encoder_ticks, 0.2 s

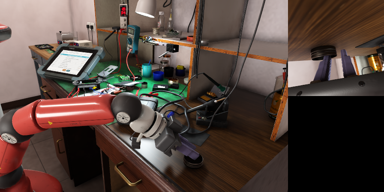R joints 32 32 37 53 -5 49 -17, 772 -102 783, 78 13 -61, -17 99 0, 22. Torso joints 84. Camera 696 -584 1147, -11 91 -39, 99 12 0
2414,2415,2468,2646,1986,2608,1855,22,84

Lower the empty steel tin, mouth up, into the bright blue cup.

2414,2415,2468,2644,1986,2610,1854,0,84
